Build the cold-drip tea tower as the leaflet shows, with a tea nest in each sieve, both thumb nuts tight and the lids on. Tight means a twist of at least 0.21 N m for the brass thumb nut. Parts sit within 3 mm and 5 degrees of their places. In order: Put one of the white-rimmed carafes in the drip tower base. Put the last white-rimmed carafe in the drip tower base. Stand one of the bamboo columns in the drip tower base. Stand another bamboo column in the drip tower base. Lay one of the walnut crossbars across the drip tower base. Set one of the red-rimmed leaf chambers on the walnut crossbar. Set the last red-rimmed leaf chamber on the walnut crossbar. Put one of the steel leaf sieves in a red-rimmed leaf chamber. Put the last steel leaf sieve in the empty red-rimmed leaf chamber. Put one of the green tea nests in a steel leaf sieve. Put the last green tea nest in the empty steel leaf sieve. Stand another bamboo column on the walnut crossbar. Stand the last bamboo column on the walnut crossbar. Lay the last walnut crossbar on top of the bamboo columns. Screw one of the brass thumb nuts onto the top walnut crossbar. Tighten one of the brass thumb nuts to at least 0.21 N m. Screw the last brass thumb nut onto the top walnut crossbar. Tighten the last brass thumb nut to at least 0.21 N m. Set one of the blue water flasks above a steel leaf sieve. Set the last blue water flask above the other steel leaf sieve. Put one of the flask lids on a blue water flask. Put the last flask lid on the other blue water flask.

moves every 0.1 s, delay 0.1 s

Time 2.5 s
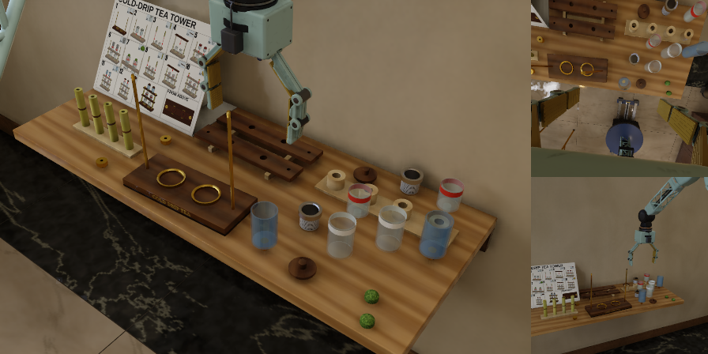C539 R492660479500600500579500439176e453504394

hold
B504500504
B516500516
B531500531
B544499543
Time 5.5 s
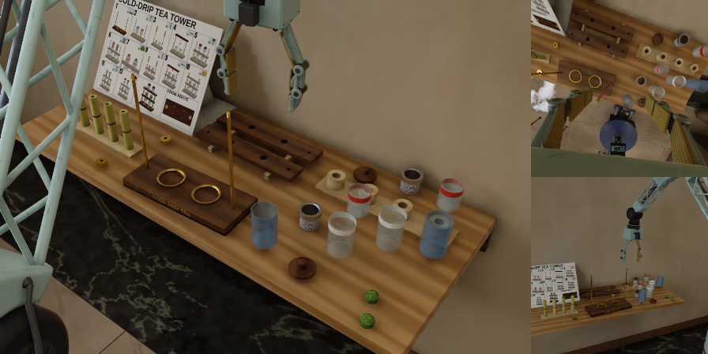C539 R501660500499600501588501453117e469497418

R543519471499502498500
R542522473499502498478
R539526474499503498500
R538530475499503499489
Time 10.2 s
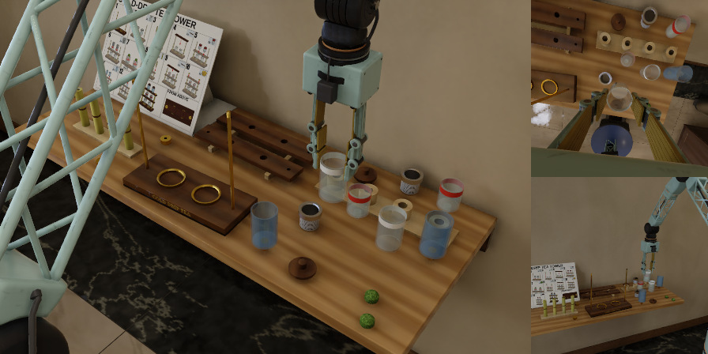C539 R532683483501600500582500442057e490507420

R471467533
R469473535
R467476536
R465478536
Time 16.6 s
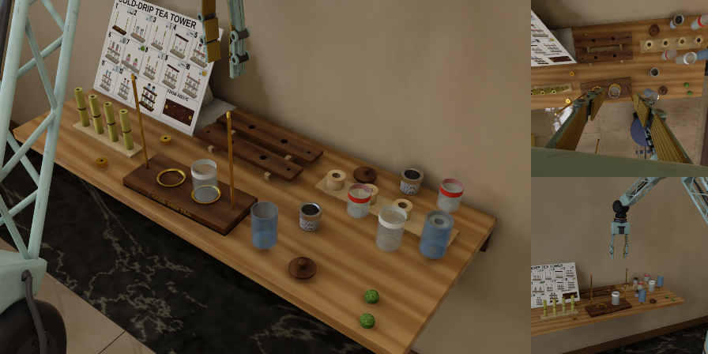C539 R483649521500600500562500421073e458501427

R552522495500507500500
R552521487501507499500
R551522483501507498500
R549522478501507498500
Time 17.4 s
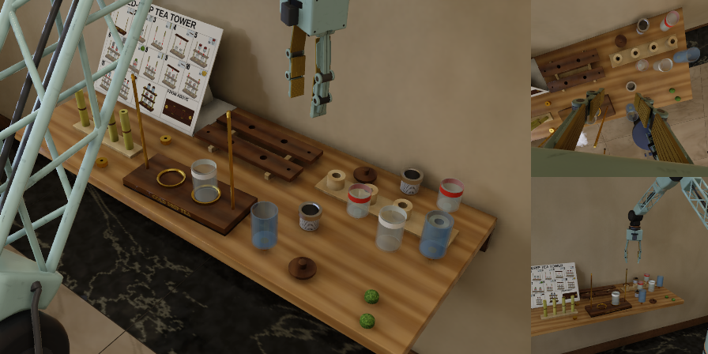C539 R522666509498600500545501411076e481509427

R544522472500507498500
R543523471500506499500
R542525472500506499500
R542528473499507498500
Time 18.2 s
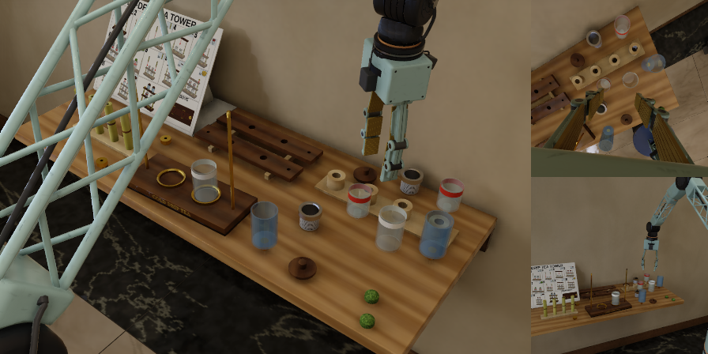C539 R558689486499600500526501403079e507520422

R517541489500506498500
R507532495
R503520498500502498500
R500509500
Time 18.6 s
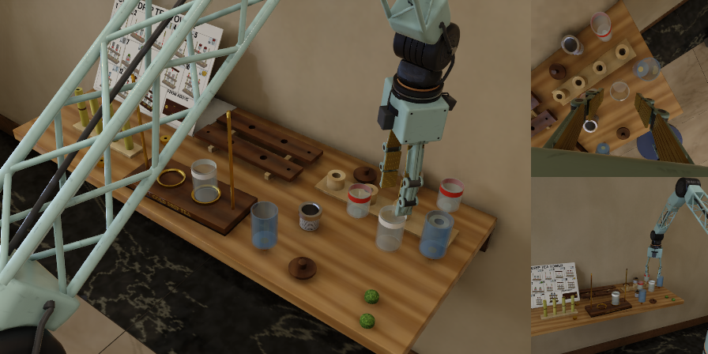C539 R566705480498600500518500402079e517530424

hold
hold
hold
hold
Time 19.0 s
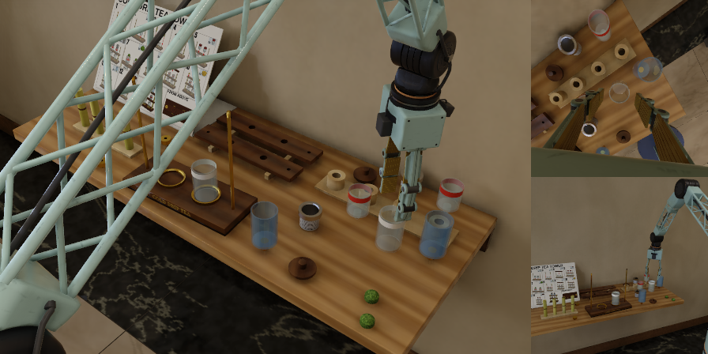C539 R566707480500600500517500402079e517531425

hold
R500504500
R500509500
R500516500
R500520501
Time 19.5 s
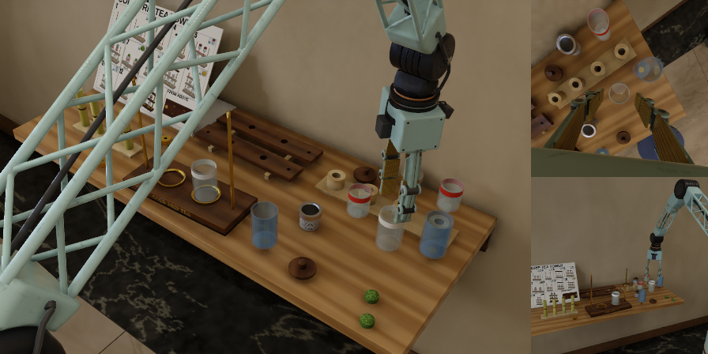C539 R566710480500600500517500402079e518534426

R500521501
R500519500
R500514500
R501508500
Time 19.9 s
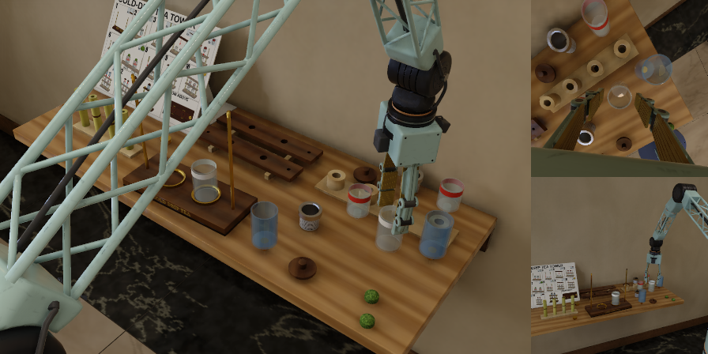C539 R566718480499600500517500402079e520538429

R500503500
hold
hold
R500500500500500500468
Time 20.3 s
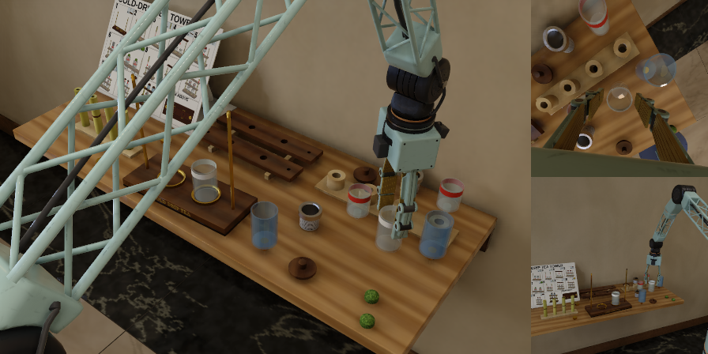C539 R566720481500600500517500402079e520540429

hold
hold
hold
hold
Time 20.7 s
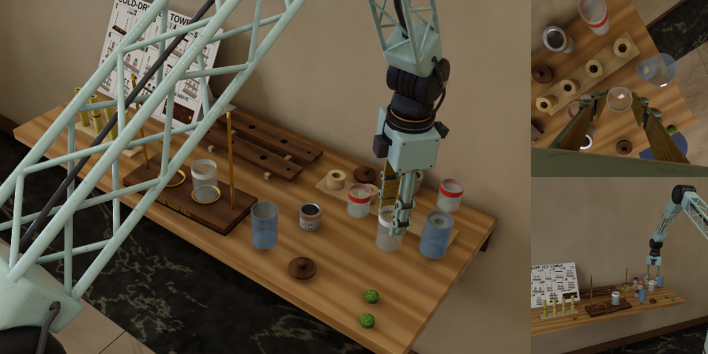C539 R566720481500600500517500402057e520540429

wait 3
R500494500
R500485500500499500500
R499470501500497500500
R497458503500496500500
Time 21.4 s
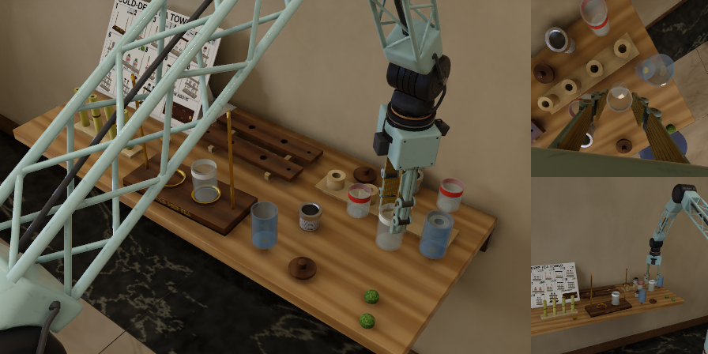C539 R566716481500600500519500402057e518535427

R491451507499494500500
R485451512499493501500
R477455518499493501500
R470461523499493501500
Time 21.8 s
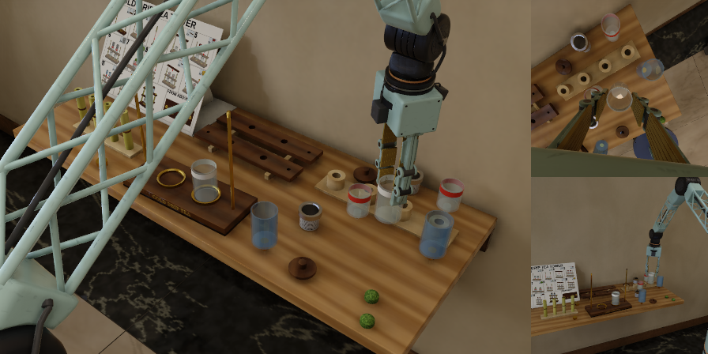C539 R561696484500600501527501404057e508522423

R464470528499493500500
R461478532499493500500
R458486534500493501500
R457491535501493501500
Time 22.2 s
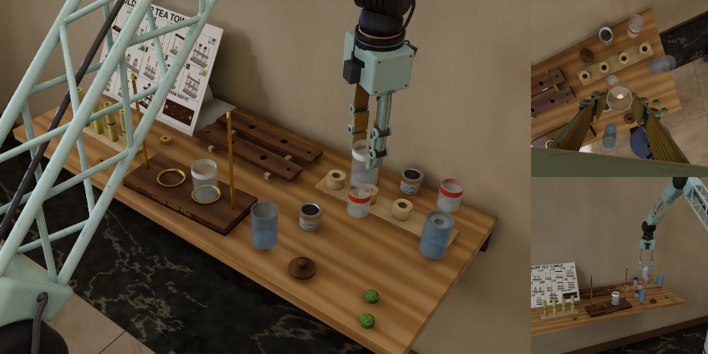C539 R546684497501600499537499407057e495517428

R456496534501493501500
R455498533501493501500
R455499531501493501500
R453498529501493502500
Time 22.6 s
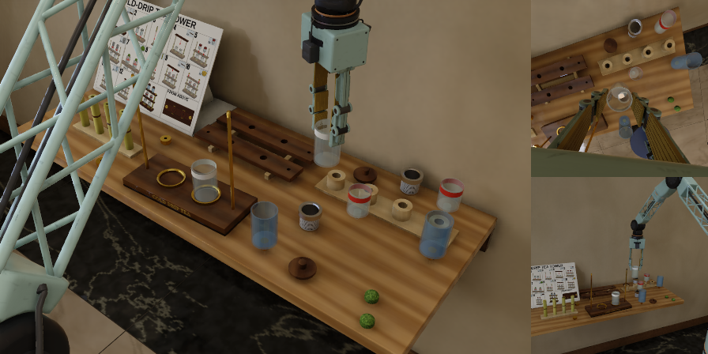C539 R529682510501600499546499411057e487518434

R452499526501493502500
R451499524501493501500
R449499521501493501500
R447498518500493501500
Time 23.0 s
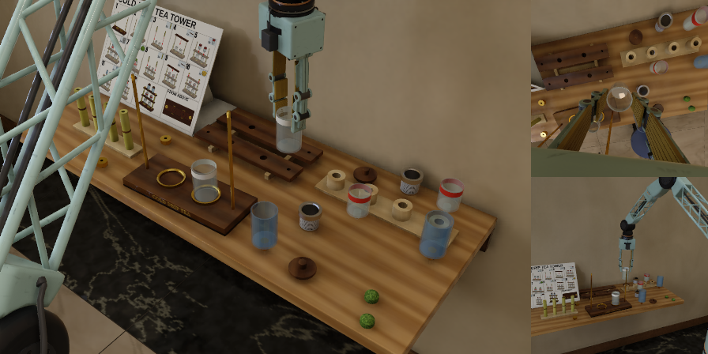C539 R506681523501600500556499417057e471519441

R447498514500493501500
R446498512500493501500
R445499508501493501500
R445499505500493502500
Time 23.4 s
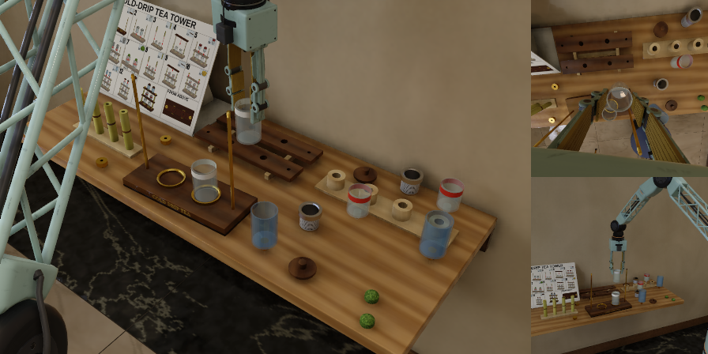C539 R483681529501600499564499424057e457517444

R445501502500493502500
R446505502500493502500
R448513501500493501500
R451521501500493501500
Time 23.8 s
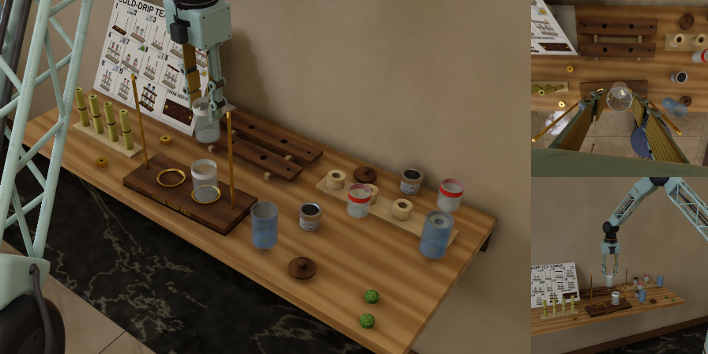C539 R462682530501600500571499430057e447516446

R458532501500493501500
R467540500500493502500
R479545500501493502500
R489543500501494502500
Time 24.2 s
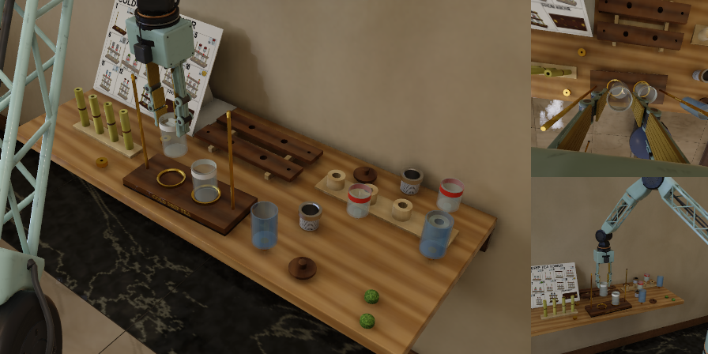C539 R443695531501600499578499438057e437523452

R496532500501496501500
R500520500
R501508500
hold
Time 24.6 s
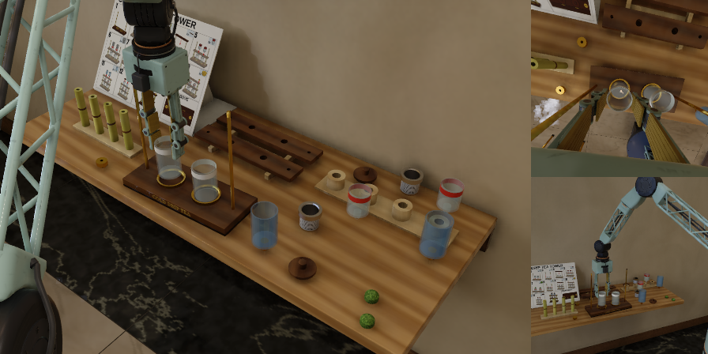C539 R440709531500600500582500443057e436532459

hold
R500499499
hold
hold
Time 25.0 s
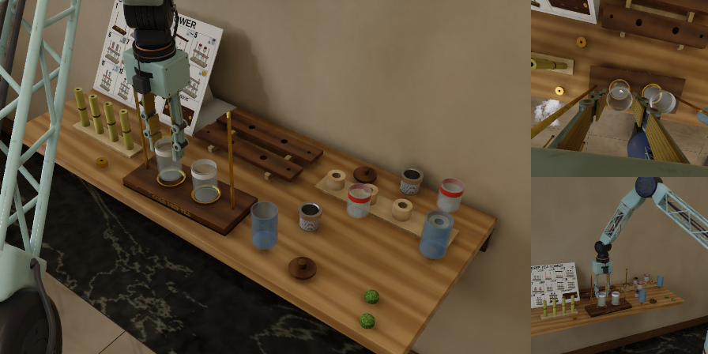C539 R440710531500600500582500443057e436531459

R500503500
R500506500
R500508500
R500507500
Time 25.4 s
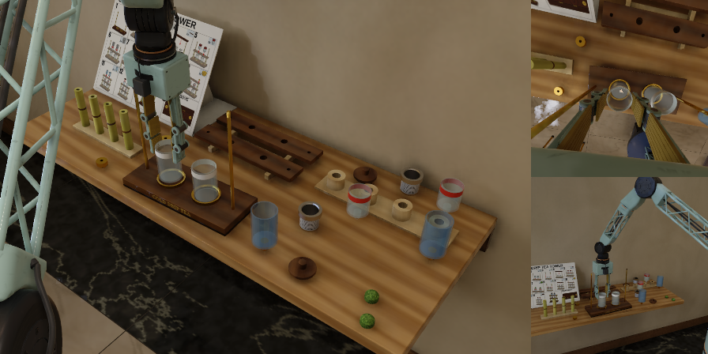C539 R440712531500600500582500443057e436532460

R500506500
R500505500
R500503500
hold
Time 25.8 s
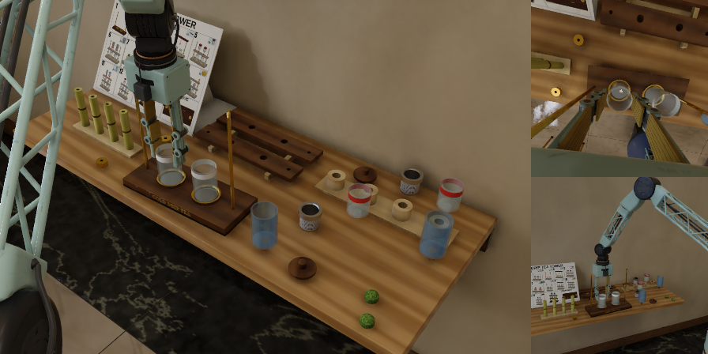C539 R440714530500600500582500443057e436534461

hold
R500501500500500500516
hold
hold
hold
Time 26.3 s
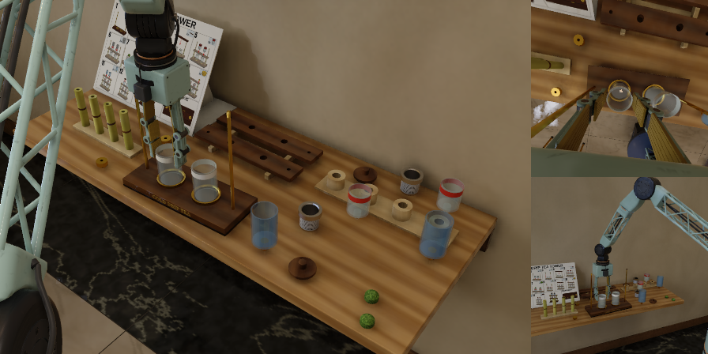C539 R440714530500600500582500443070e436534461

hold
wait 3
R500493500
R500485500
R500470500
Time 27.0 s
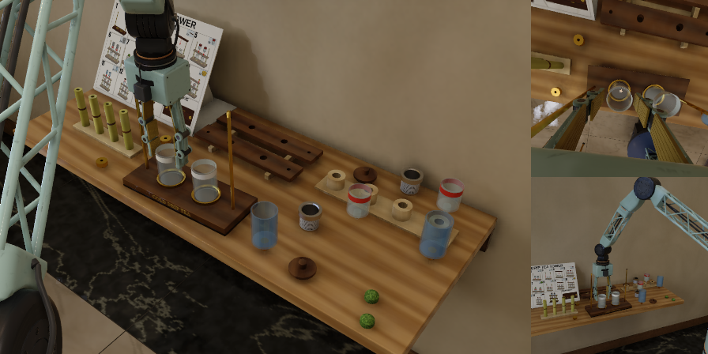C539 R440714530500600500582500443074e436534461

R500459500
R500450500
R500447501
R499445502
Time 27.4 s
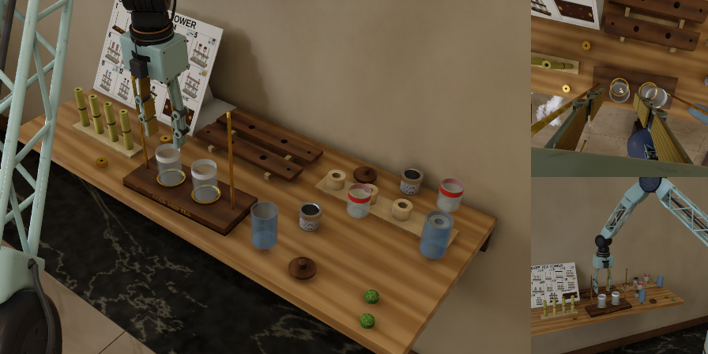C539 R440697530500600501582501443074e436523453

R498444502499500500497
R497445503
R497447504498500500492
R495453506
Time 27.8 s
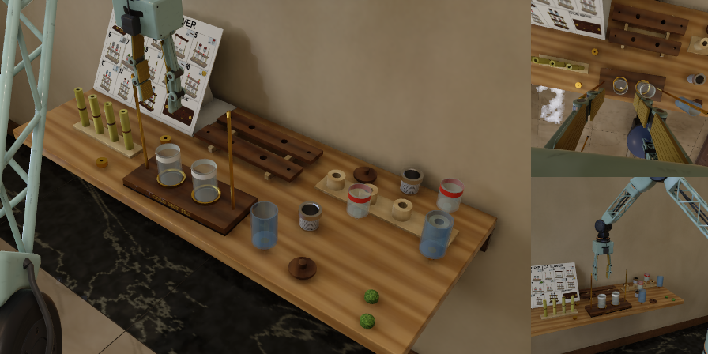C539 R439670531500600501582501443070e434508439

R493462509499500500496
R487478515
R481490521499500500493
R474499531
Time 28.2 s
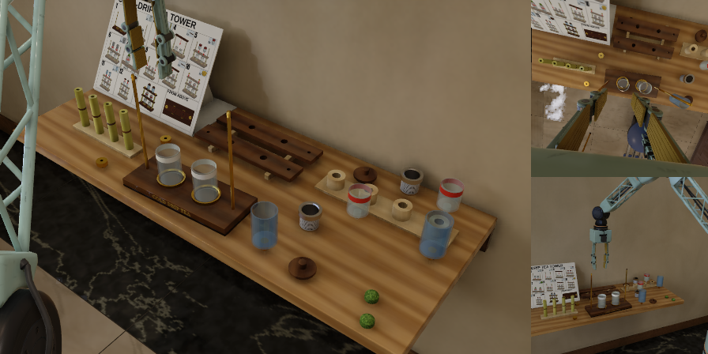C539 R436656535500600501582500443062e432506437

R467499538499500500492
R464500542
R463504543501500501493
R466515539
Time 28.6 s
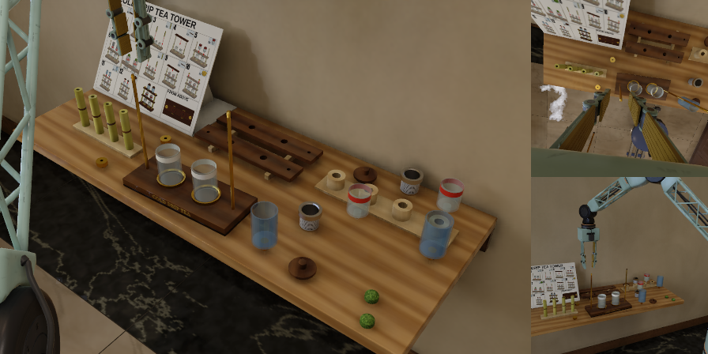C539 R421655553501600498582499443044e423520450

R470528534
R477542527
R484550520
R489555513
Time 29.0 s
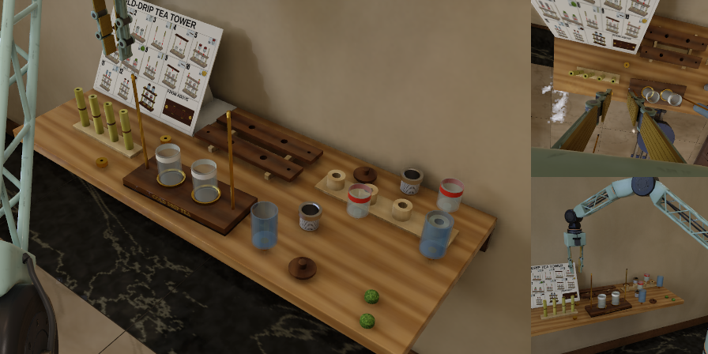C539 R411665565500600498582498443040e418532459

R493556508502500500497
R496553504
R498548503
R500535501
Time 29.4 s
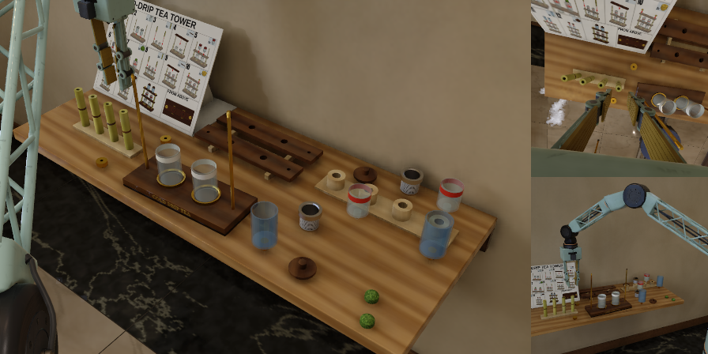C539 R407691569501600498582498443040e415549469

R501522500502500501500
R501510499
hold
hold
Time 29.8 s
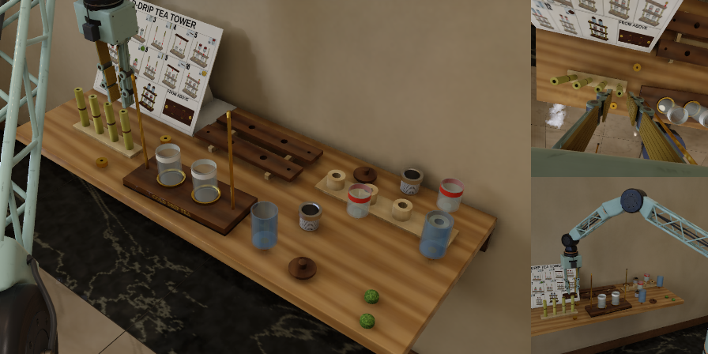C539 R407699569500600499582500443037e416551470

hold
hold
hold
R500507500
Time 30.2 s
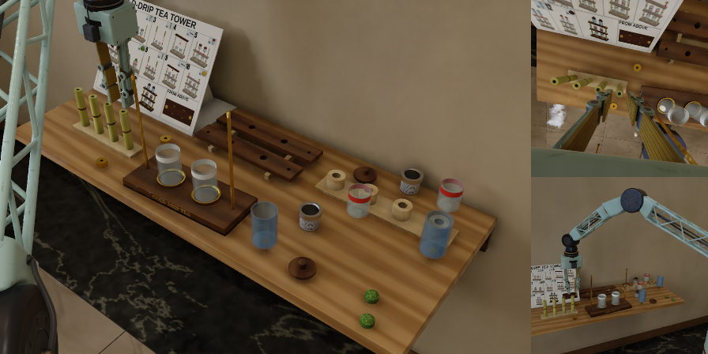C539 R407699569500600500582500443037e416550470

R500515500
R500523500
R500525500
R500521500
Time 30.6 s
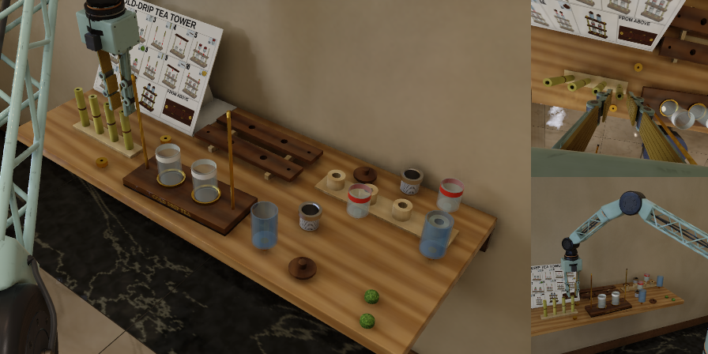C539 R407706569500600499582500443037e416554472

R500515500
hold
R500502500
hold
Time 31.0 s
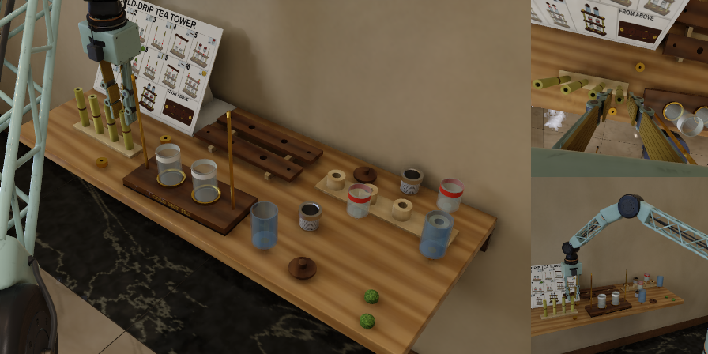C539 R407711569500600500582500443037e416558474

R500500500500500500474
hold
hold
hold
hold
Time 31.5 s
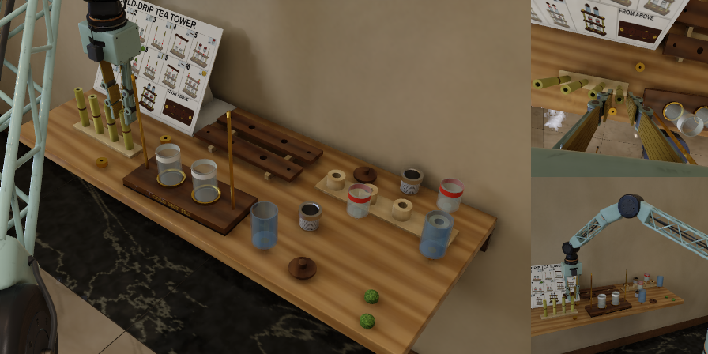C539 R407711569500600500582500443022e416558474

hold
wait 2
R500494500
R500487500
R500477500
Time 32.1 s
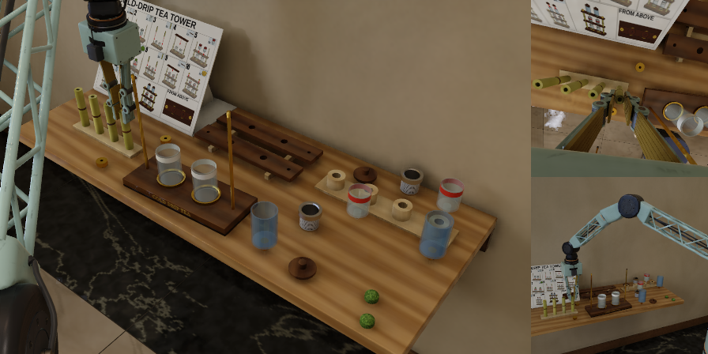C539 R407709569500600500582500443021e416556473

R500470500
R500464499
R501460499
R502454498
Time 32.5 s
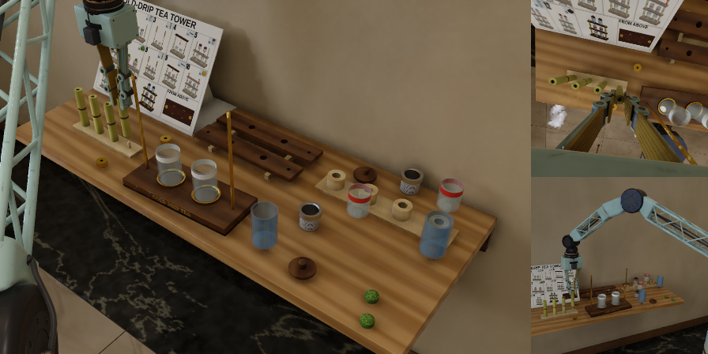C539 R407698569500600500582500443021e416549470

R503450496
R504448493
R506449491
R508450487
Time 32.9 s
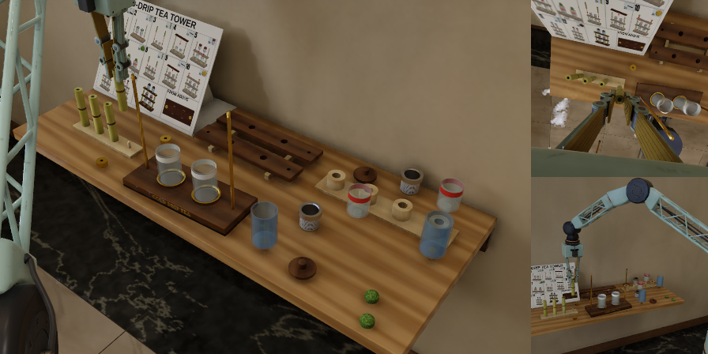C539 R409674567500600501582501443021e418533460

R509451484
R511452481
R513454478
R516457474
